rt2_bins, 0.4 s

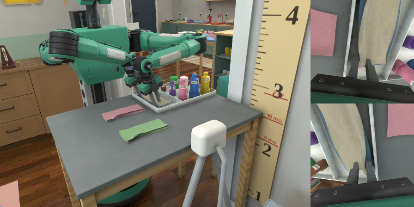R 322 120 35, -1 30 -95, 0 -95 -30, 18. L 471 122 35, 0 30 -95, -1 95 30, 18. Base. Camera 1348 -435 489, -77 48 -41, 55 83 -5

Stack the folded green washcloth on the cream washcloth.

0 128 127 131 127 128 128 213 128 128 130 128 128 128 213 128 128 128
